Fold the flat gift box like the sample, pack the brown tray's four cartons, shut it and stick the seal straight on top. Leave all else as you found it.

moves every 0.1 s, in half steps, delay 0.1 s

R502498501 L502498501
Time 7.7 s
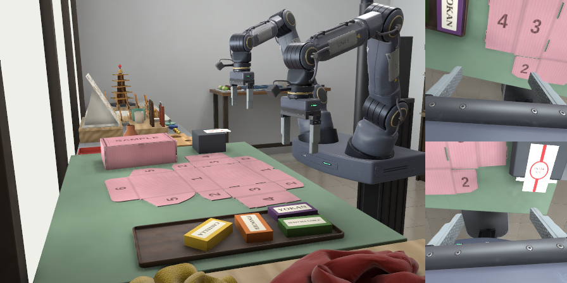C512 R528549634500600500460500592110e575469694 L556561510500600500460500591110e621480549

R502504501 L502504501
R502518501e498518499 L502518501e498520499
R501538503e498536499 L502536501e498538499
R501550503e498546499 L501548503e498548499
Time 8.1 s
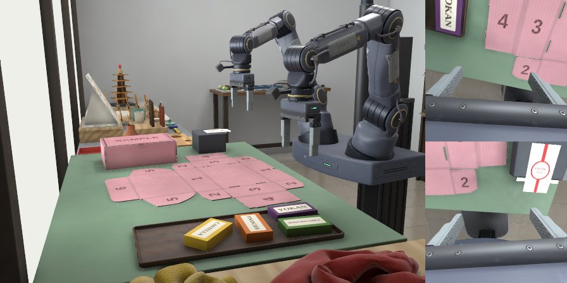C512 R528551634500600500460500592110e575470693 L556563510500600500460500591110e620481549

R502550501e497544498 L501550503e498546499
R502544501e498542499 L502544501e498542499
R502536501e500542500 L502536501e500542500
R502522501e502536501 L502520501e501536503
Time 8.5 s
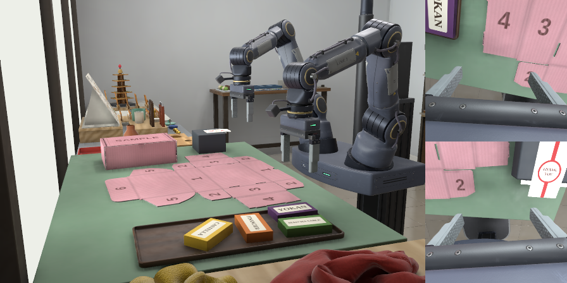C512 R528562634500600500460500592110e575480693 L556574510500600500460500591110e620491549

R502506501
hold
hold
hold
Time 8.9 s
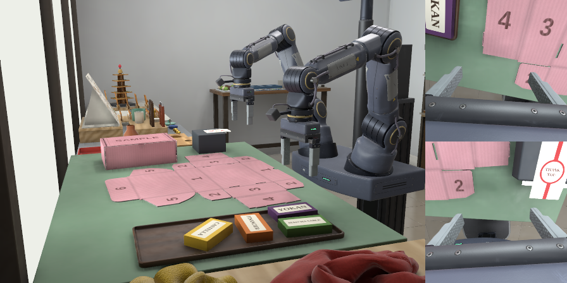C512 R528563634500600500460500592110e575484694 L556575510500600500460500591110e621495549

hold
B502504499
B507514497
B514527494
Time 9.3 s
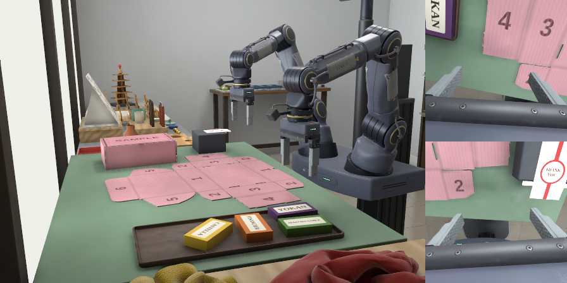C512 R528563634500600500460500592110e575484693 L556575509500600500460500592110e621495549

B520539491
B525549489
B528554488
B528554488
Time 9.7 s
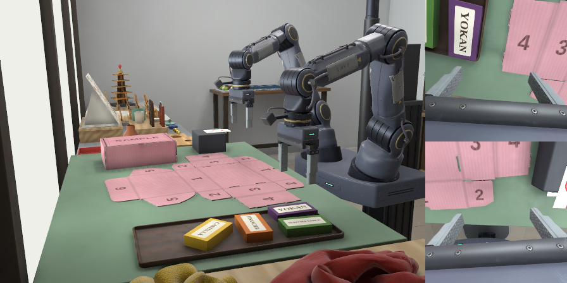C512 R526564617500600500462500593110e575484678 L551575492500600500462500593110e617495533

B526549489
B521542490
B516531493
B509517496
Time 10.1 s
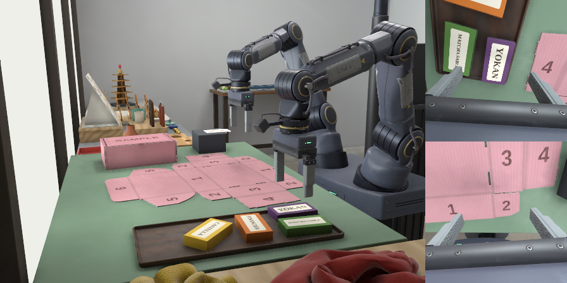C512 R524564598500600500465500594110e575484657 L545576472500600500465500594110e612495510

hold
hold
hold
hold
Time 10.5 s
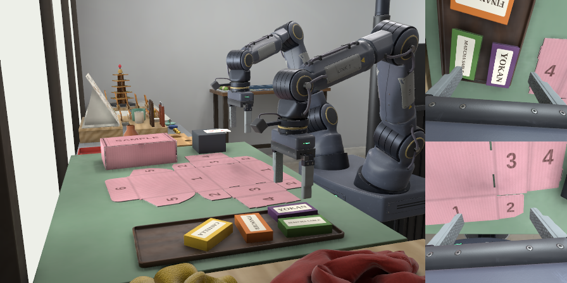C512 R524563597500600500466500594110e575484653 L544575471500600500466500594110e611495506

hold
hold
hold
R465510496498500499480 L474500529502500501460
R428520493 L445500556503500502460
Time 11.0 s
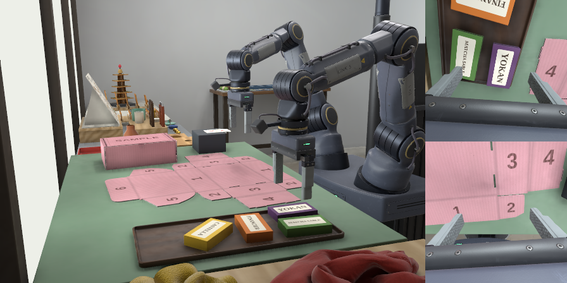C512 R524563596500600500466500594110e575484653 L544575470500600500465500594110e611495506

R407526490497500498500 L427502571503502502460
R408524491496500500500 L431502571
R413524491496500500500 L435500569503500502460
R411524490496500500500 L435500569503500502460
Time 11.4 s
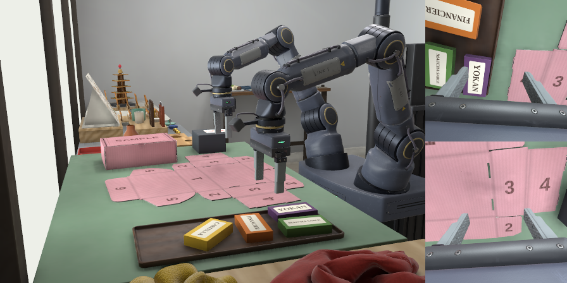C512 R507568594502600498466502594090e563489645 L531576483499600502466498594083e603497508

R412524489496500500500 L433502568503500502472
R412524489496502500500 L432502570503500502500
R416530489496502500500 L434508566503500502500
R426538492497500501500 L443518559503500502500
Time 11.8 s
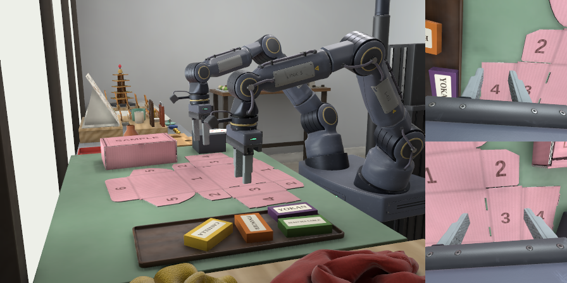C512 R488573591503600495466506594090e550498638 L517576497498600504466495594040e592501512

R452552495 L463540541
R482556499499500502500 L486552517502500501500
R500538500 L500540504
hold
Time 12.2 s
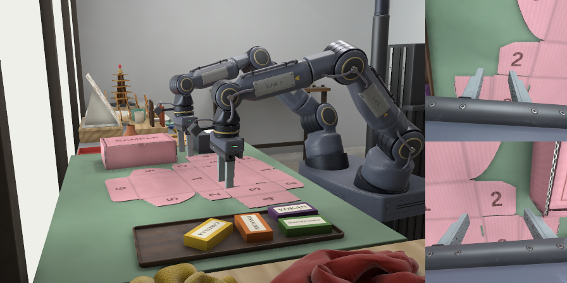C512 R477584590503600494466507594090e541507634 L508584506498600506466494594040e585506515

L502500501
R502498501
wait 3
L503496499
hold
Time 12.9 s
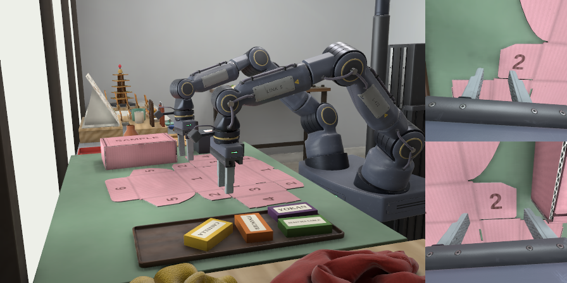C512 R477586590502600494466507594090e541507634 L508586506498600506466493594040e584507515

hold
hold
R501522498 L502524501
R499542497 L500544500
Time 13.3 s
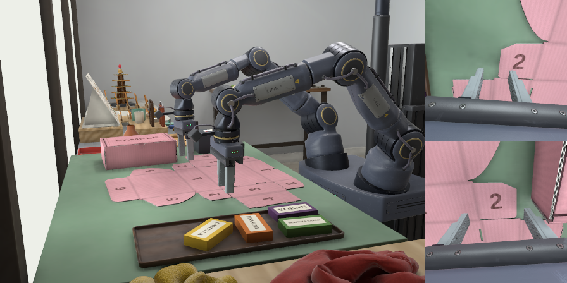C512 R477586590502600494466507594090e541507634 L508586505498600506466493594040e584507515

R500538496 L501540503
R503516495 L498514508
R509502489 L498500511
R511500481 L499500509
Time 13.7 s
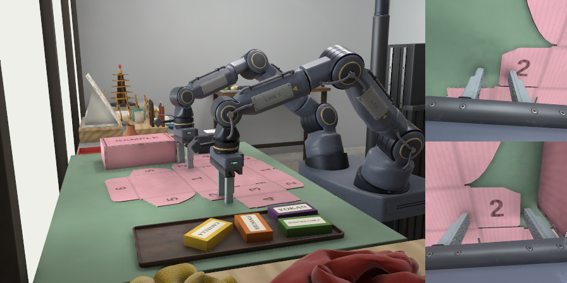C512 R477592589502600494466507594090e539509633 L507593506498600506466493594040e583509514

R509500475 L498500508
R509500475 L499498509
R510500478 L499498509
R510500478 L500498507
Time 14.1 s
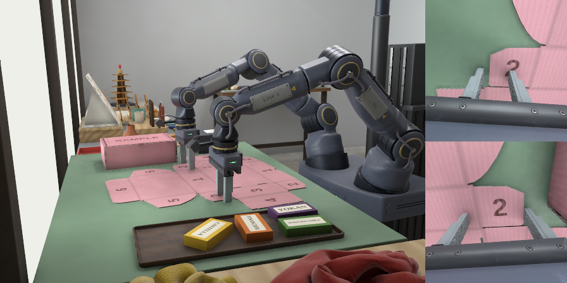C512 R478592585502600494466506594091e539509630 L507593508498600506466493594040e582509515

R507500483 L500498504
hold
hold
hold
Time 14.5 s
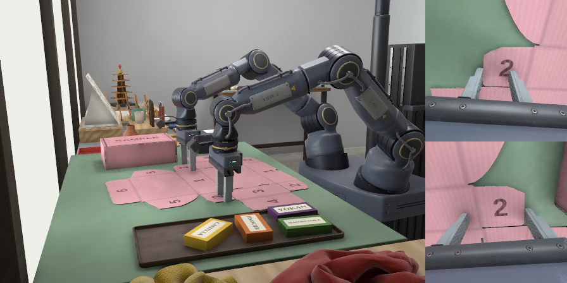C512 R479592583502600495466505594092e540509629 L507593507498600505466494594042e582509515

R505496491
R505494491496498500500 L498494511
R507486492493494505500 L500488512500506507500
R509478492491490511500 L500478512499510513500
R511468488485492522500 L500470516498508524500
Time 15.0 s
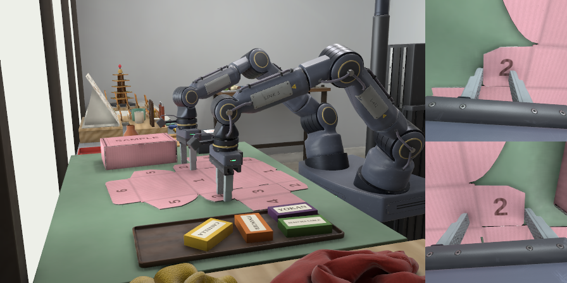C512 R479591583500600494464506593091e540509630 L507592508496600504468495594042e583508516

R510464483480498527500 L496466519497502533500
R509458475477508524500 L492460526502492533500
R504456477479516516500 L491458525507484527500
R505456471479512504500 L489460528515488518500
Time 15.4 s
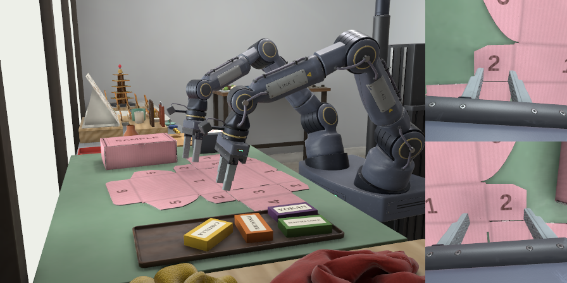C512 R481584580483597482464511593090e548500636 L506584511476597503467489594040e592500516

R511460465479504493500 L488464537521496507500
R519468451484496479500 L483472550525504493500
R525476441492490470500 L479480564524510482500
R526492434492488465500 L476496569529514477500
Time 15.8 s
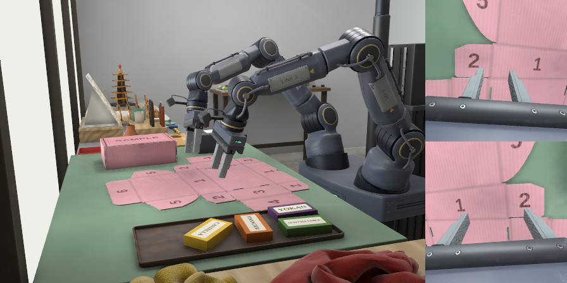C512 R484576571491595470468525591090e549499637 L502578520474595516466475591040e594498515

R524508438487490467500 L478512566532512481500
R522528446481494473500 L483534557531506490500
R520540454479496481500 L485546549528504500500
R512538470483498490500 L494544531519502504500
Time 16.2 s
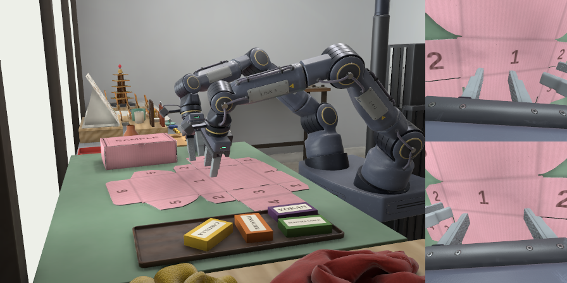C512 R488580559513591462469541586090e540508631 L498582533486592538468460586040e583508514

R507528488490500497500 L497530512510500503500
R503514499496500500500 L500512504
L502504501
hold
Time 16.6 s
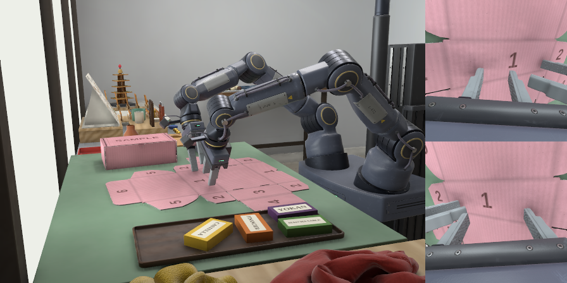C512 R489585556516588456470547583090e537512632 L497588536484588544470453583040e581512512

hold
R492494530513500505485 L513490469489500496500
R480488560525500509500 L526484439474500492500
R475486576531500511500 L530478423469498489500
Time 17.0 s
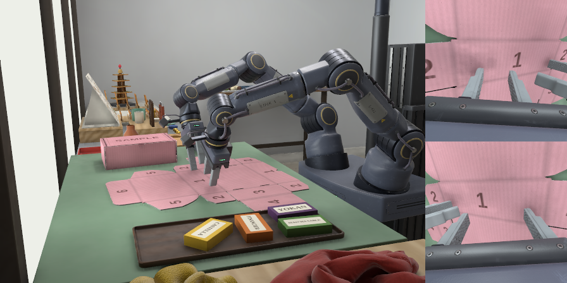C512 R488584560514591461469542585090e537512632 L498587531486591539469459585040e582511512

R474490577531498511500 L530482423469498489500
R472496581532498512500 L532488417469500489500
R470504584532500512500 L535498414469500489500
R476522574525500509500 L529518425474500490500
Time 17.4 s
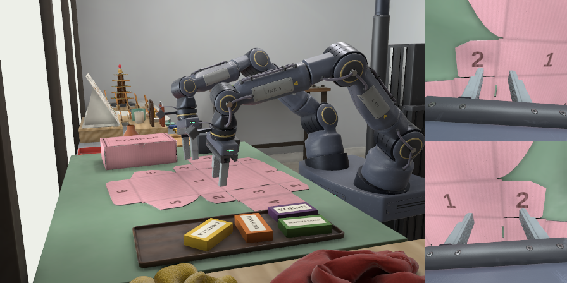C512 R482583576507598482466519592075e540508631 L505584514493598518466481592040e584507514

R481536558517500507500 L523532444481500494500
R489528535511500504500 L513526469489500496500
R498510511 L506510490
hold
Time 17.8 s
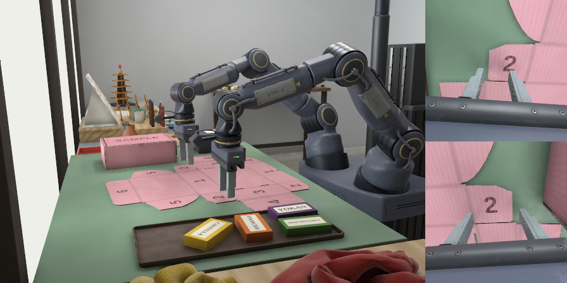C512 R478589586502600493465507593075e540508631 L509589504498600506465493593040e584507514

hold
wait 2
R502512501 L502512501
R503524499 L502524501
R502524497 L500524504
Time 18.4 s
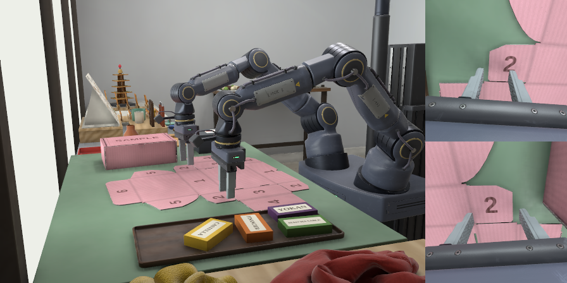C512 R478589586502600494465507593075e540509631 L508590505498600506465493593040e584507514

R504510493 L498510508
R508504486 L496502514
R509504480 L495502520
R509504480
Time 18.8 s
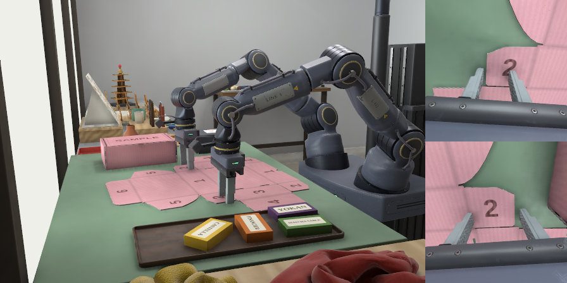C512 R478592585502600494465506594076e539509630 L508593506498600506465494593041e583508514

hold
hold
R508500491495492497500 L500500507502506501500
R509496492493488500500 L500496507502510504500
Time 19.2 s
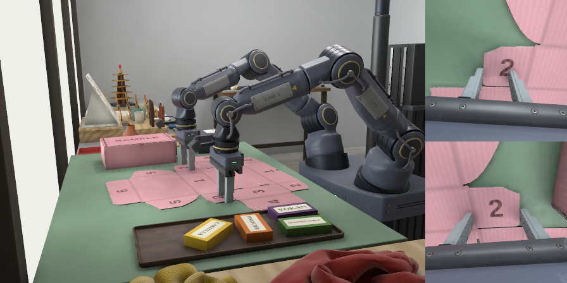C512 R479593584502600495466505594076e540510629 L508593507498600505465494593041e582508515

R508492491485492510500 L500492507504508516500
R506486490476498518500 L500486507504502530500
R506484490476504521500 L498484511504496530500
R503484490481510517500 L497484512503490523500
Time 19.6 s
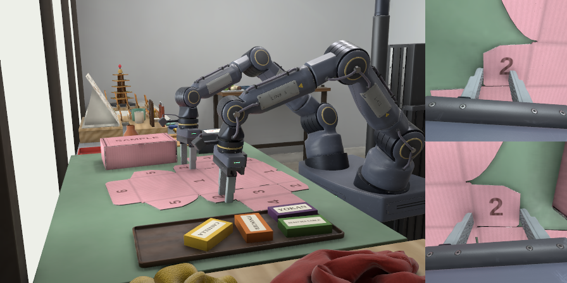C512 R479592584496599488461509592076e542506634 L508592506488599506469491595042e587505514

R503486488486512513500 L496488511502488520500
R503484488487510511500 L496486511503490518500
R505474482486506508500 L495474516505494515500
R508466482486502504500 L494466519507496511500
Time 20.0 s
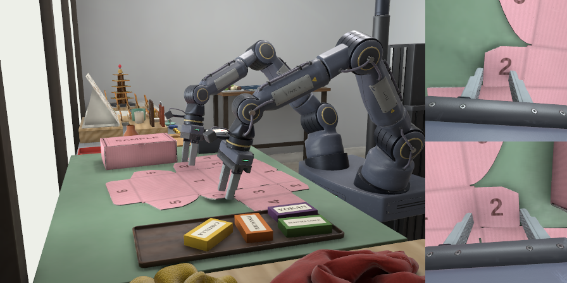C512 R478589584484597480467514593077e547501638 L507590507474596504464486592042e594500513

R508472482 L494474519
R508488486494500499500 L495490516
L497500512503502502500
L497500512
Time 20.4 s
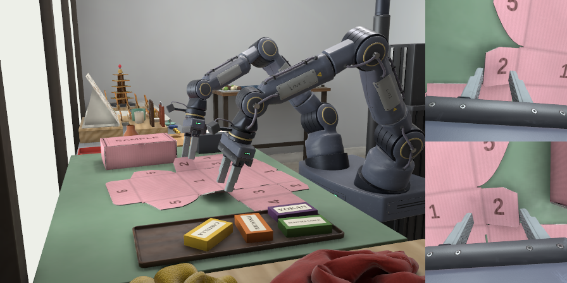C512 R479584583481595476468517593076e549499640 L507585508470595505462483591042e596498514

R507498488 L496498514
R510484478492498498500 L494484522507502504500
R515470470490498497500 L490470533510502503500
R519466458491496495500 L487466543511504502500
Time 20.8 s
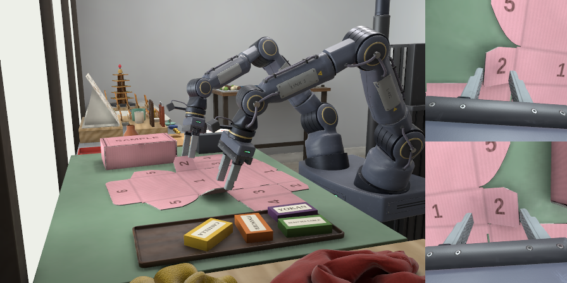C512 R479582581482595474468519593076e549499640 L506583509469595507463481591041e597497514

R518468457493498492500 L487470543510504499500
R521474447494494483500 L484476553515506490500
R526482439495490472500 L479484564521510480500
R525496436492488465500 L476500567527512476500
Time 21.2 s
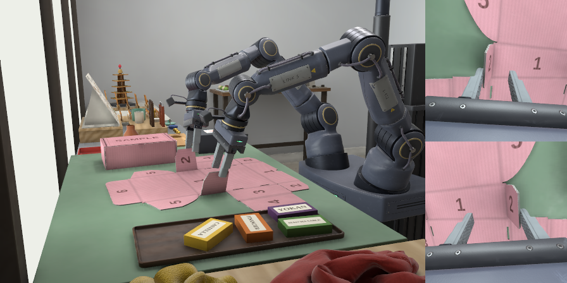C512 R483576571491595470467526591075e548499637 L503577519474595517465475590041e595498515

R524510438488490465500 L478514563532510481500
R522530446483492474500 L482534556532506493500
R520544454478496483500e464544502 L485546549527504502500
R513540473482500492500e474530513 L493542528519502504500
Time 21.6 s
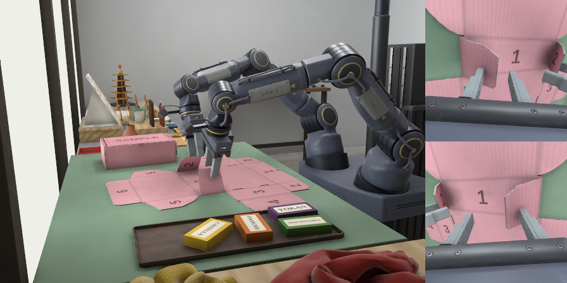C512 R488580559514591462468541586075e540509630 L498582532485591538468459585040e584508514

R506528490490500497500 L497528512510500503500
R504514498 L501514503
hold
hold
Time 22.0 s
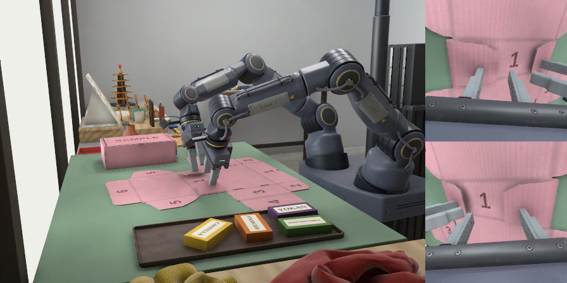C512 R489585556517588456469547583075e536513632 L497587535484588544469453583040e582512511

hold
R490462529511500504465 L506456485489500496500
R480428555523500508500 L512416470477500492500
R478408575530500512500 L522398453468500491500
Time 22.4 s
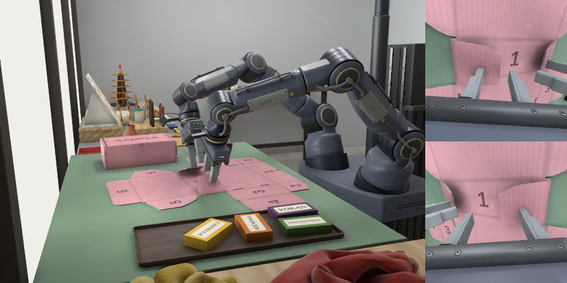C512 R487581560515591461468542585075e537512632 L498582532485591539468458585040e582511512

R485420582534500513500 L537414440466500487500
R512446588531500511500 L565444443469500489500
R542472591526500508500 L592470456475500491500
R565492592519500506500 L609490470481500494500
